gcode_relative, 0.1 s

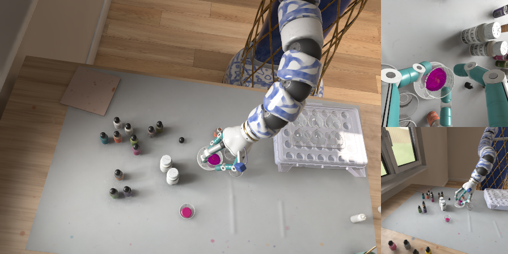R 751 -405 59, 26 -50 -83, -60 -75 27, 41, tips 0 -31 147, 21 12 145, -25 18 146. Camera 1065 -510 944, -42 3 -91, -11 99 9

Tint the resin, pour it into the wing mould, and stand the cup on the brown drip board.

G91 G1 X1.5 Y0.1 Z1.1 A1.9 B-1.3 C0.0 S26.8
